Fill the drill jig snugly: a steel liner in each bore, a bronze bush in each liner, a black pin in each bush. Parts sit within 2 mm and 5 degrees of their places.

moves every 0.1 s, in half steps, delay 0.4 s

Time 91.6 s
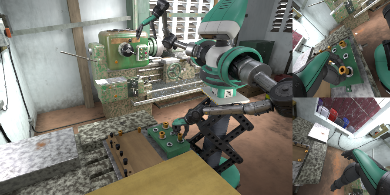C524 R498522542500600501401500489096t515488623i521606624m504606625r487607622l472604602e543534600 L546644443500600501568500427023t515473624i524435625m506434625r490457556l478459551e618557375

L500500500
hold
hold
L497500500
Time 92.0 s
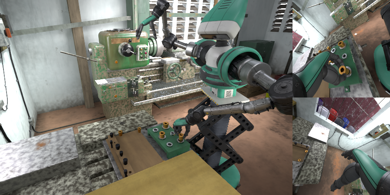C524 R498522542500600501401500489096t515488623i521606624m504606625r487607622l472604602e543534600 L547645443499600501567501426023t515473624i524435625m506434625r490457556l478459551e617555375

L497504500
L497508500
L500510500
L500514500
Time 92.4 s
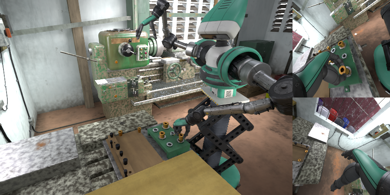C524 R498522542500600501401500489096t515488623i521606624m504606625r487607622l472604602e543534600 L547645443500600501567501426023t515473624i524435625m506434625r490457556l478459551e617555375

L500516500
hold
L501506498
hold
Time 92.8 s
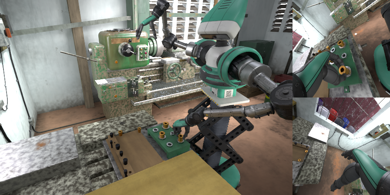C524 R498522542500600501401500489096t515488623i521606624m504606625r487607622l472604602e543534600 L547646443500600501567501426023t515473624i524435625m506434625r490457556l478459551e619560375

L501504498
hold
Lt500492498i500503499m500504499
L500500500t500499500i500500501m500501500
L500496500t500501500i500499500m500499500
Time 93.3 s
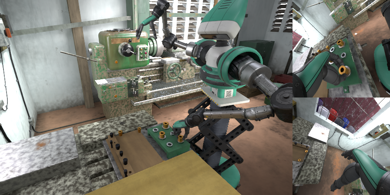C524 R498522542500600501401500489096t515488623i521606624m504606625r487607622l472604602e543534600 L547648443499600501567501426023t515473624i523435625m506435625r490457556l478459551e621563376

L500496500t500501500i500498500m500498500
L500490500t500502500m500498500
L500478500t500502500i500497500m500497500
L497470500t500503500i500498500
L490470503t500502500i500498500m500497500r500502502l500501501
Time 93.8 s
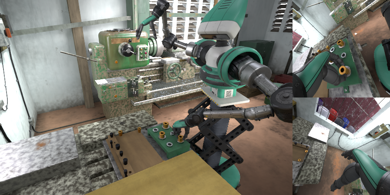C524 R498522542500600501401500489096t515488623i521606624m504606625r487607622l472604602e543534600 L546647443500600501567501426026t515475624i524433625m506433625r490457556l478459551e621563376

L477478505498496499500r500502506l501502505
L461486509498492499500i500498500r500500505l500501504
L451492514500490500500r500501503l501502504
L434494519500490500500t501500500m501500500r500500502l500501504
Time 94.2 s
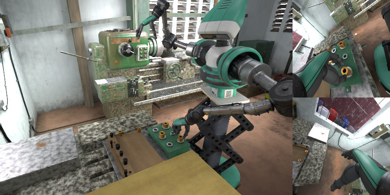C524 R498522542500600501401500489096t515488623i521606624m504606625r487607622l472604602e543534600 L546643443499600501567501426031t514477624i524431625m506430625r490457556l478459551e618557375

L415496525500486500500l501500504
L400500529499484502500r500500502
L396504531499482502500r500500502l500500502
L395506530499482502500
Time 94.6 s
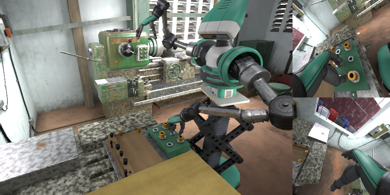C524 R498522542500600501401500489096t515488623i521606624m504606625r487607622l472604602e543534600 L538641445500600501571501430034t514478624i524429625m506429625r490459561l479461556e621572378

L395508530499482502500r500500502
L396510529499482502500
L396514529499482502500
L397516527500482503500r500500501
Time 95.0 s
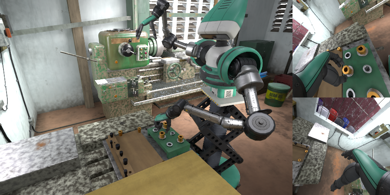C524 R498522542500600501401500489096t515488623i521606624m504606625r487607622l472604602e543534600 L519641451501600501578500438034t515478624i524428625m507429625r490459564l479461559e611594389

L397518527500482503500
L397520527499482502500
L395520526498482503500
L395522526498482503500
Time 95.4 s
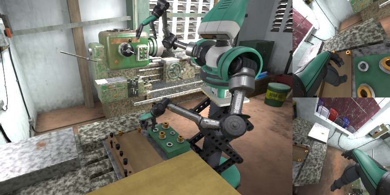C524 R498522542500600501401500489096t515488623i521606624m504606625r487607622l472604602e543534600 L498643458501600500585499447034t515478624i524428625m507429625r490459565l478461560e593604402

L397522524500480503500
L404522524500482503500
L414522520500484503500e435464559
L437520512499488504500
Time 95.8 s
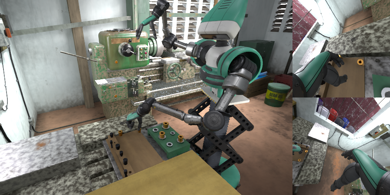C524 R498522542500600501401500489096t515488623i521606624m504606625r487607622l472604602e543534600 L477647464501600500590499457034t515478624i524428625m507429625r490459566l478461560e577605416

L462520502
L484516498500496503500
L495510497
L500504497500498500500
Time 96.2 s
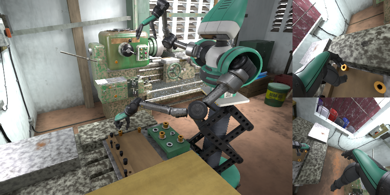C524 R498522542500600501401500489096t515488623i521606624m504606625r487607622l472604602e543534600 L459651470501600500594499467034t515478624i524428625m507429625r490459566l478461560e562600431

hold
hold
L501504498m500501500
L503516500t500495500i500504500m500505500
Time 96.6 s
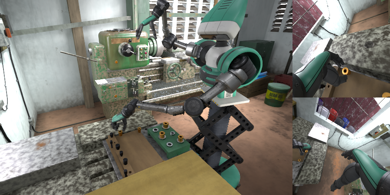C524 R498522542500600501401500489096t515488623i521606624m504606625r487607622l472604602e543534600 L455653470500600500595500469034t515478624i524428625m507429625r490459566l478461560e558597435

L503526500
L502524501i500504500m500505500
L500512500t500496500i500504500m500505500
Lt500496500i500504500m500505500
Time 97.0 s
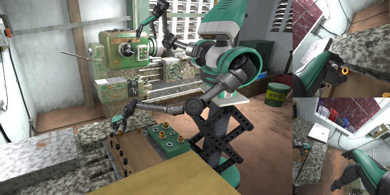C524 R498522542500600501401500489096t515488623i521606624m504606625r487607622l472604602e543534600 L455654470500600500595500470033t515477624i524429625m507429625r490459566l478461560e558597435

Lt500501500i500504500m499500500
Lt500495499i499501500m499503499l501500499
Lt501487496i499504498m500505497r500500497l501500497
Lt501484495i499505498m500507497
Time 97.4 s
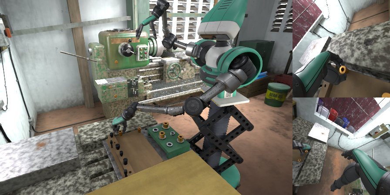C524 R498522542500600501401500489096t515488623i521606624m504606625r487607622l472604602e543534600 L456658470500600500595500470023t515473624i524434625m507435626r490459566l478461560e558597436

Lt501488497i499504499m500505498l501500497
Li499506499m500506498r499500497l501500497
L502498501
L507492500503500500500r500500497l500500498
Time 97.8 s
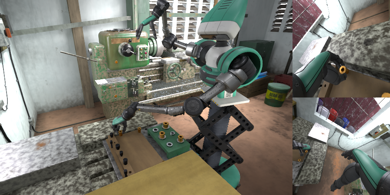C524 R498522542500600501401500489096t515488623i521606624m504606625r487607622l472604602e543534600 L456658470500600500595500470021t515471624i524434625m506436625r491459564l479461558e558597436

L519482501503502500500r500499497l500500498
L544472500500504500500
L573468498500506500500t500488497r500499497l500499498
L600464498500510500500
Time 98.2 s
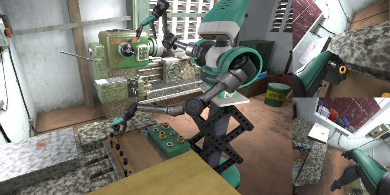C524 R498522542500600501401500489096t515488623i521606624m504606625r487607622l472604602e543534600 L456658470500600500595500470021t515471624i524434625m506436625r490460561l479461555e558597436

L613462500501512498500t500486496i499507498m499507497r500499498
L620462500501512498500t501484496i499508498m499508497l500499499
L619466499501510498500t501484495r499499499
L620470497500510497500r499499499l500499499e575504436
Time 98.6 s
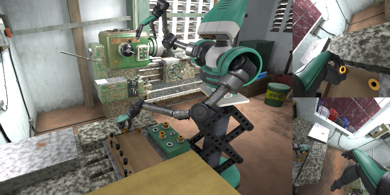C524 R498522542500600501401500489096t515488623i521606624m504606625r487607622l472604602e543534600 L466653470500600501594501467021t515471624i524434625m507436625r490459558l479461552e565602429

L617476498500512497500l500499500e573496439
L607484498500512497500e567492447
L589494500501508498500e559492459
L559502500501506498500e540494475
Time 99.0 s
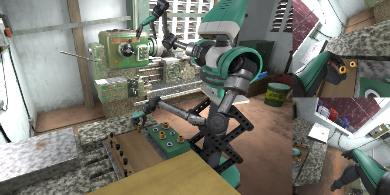C524 R498522542500600500401500489096t515488623i521606624m504606625r487607622l472604602e543534600 L489645469499600501592501460020t515471624i524434625m506436625r490458556l478459551e582608416

L533508499
L513508499
hold
hold
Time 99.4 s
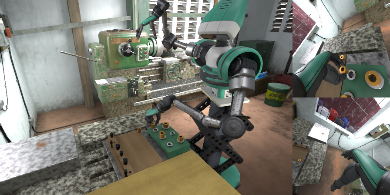C524 R498522542500600501401500489096t515488623i521606624m504606625r487607622l472604602e543534600 L509643469499600501589501454020t515470624i524434625m506436625r489457556l478459551e595607405

hold
L500502500
L498506499
L498510499
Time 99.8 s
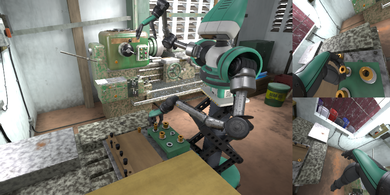C524 R498522542500600501401500489096t515488623i521606624m504606625r487607622l472604602e543534600 L512644469500600501588500453020t515470624i524434625m506436625r489457556l478459551e599607403

L500512500
L501514498
L501514498
L501512498
hold
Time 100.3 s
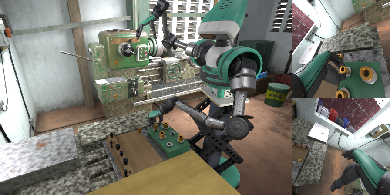C524 R498522542500600501401500489096t515488623i521606624m504606625r487607622l472604602e543534600 L512646469500600501588500453020t515470624i524434625m506436625r489457556l478459551e599607404

hold
L500502500t500489497i499507498m500506498
L500498500t500496499i500502499m500502499
L500496500t500501500i500499500m500499500
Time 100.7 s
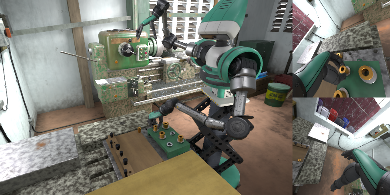C524 R498522542500600501401500489096t515488623i521606624m504606625r487607622l472604602e543534600 L512648469500600501588501453020t515470624i524434625m506436625r489457556l478459551e599607404

L500494500t500501500i500499500m500499500
L500484500t500502500i500498500m500498500
L500474500t500502500i500498500m500498500
L494472501t500503500i500497500m500497500
L484476506i500498500m500497500r500500503l500501501
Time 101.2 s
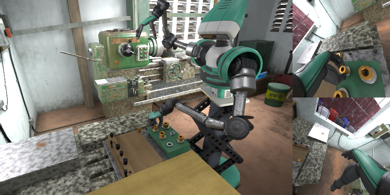C524 R498522542500600501401500489096t515488623i521606624m504606625r487607622l472604602e543534600 L512648469500600501588500453022t515471624i524433625m506435625r489457556l478459551e599607404

L460486515r500501504l501502505
L435498525r501503505l500501504
L414512534t500501500r500502505
L407526537m501499500r500499504l500500502
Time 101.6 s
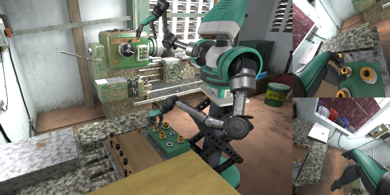C524 R498522542500600501401500489096t515488623i521606624m504606625r487607622l472604602e543534600 L511644469500600501588500453027t515474624i524431625m506433625r489457556l478459551e598607403

L415536533499498502500r500499503
L433542525r500500502
L460540515l501500502
L483536507r500501501
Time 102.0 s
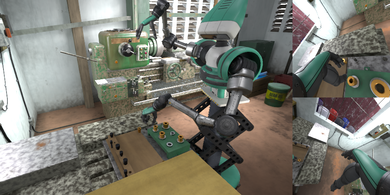C524 R498522542500600501401500489096t515488623i521606624m504606625r487607622l472604602e543534600 L500643473501600501588500453030t515476624i524430625m506431625r490460562l478460555e588608410

L494522501r500501501
L500510500r500500501l500500501
hold
hold
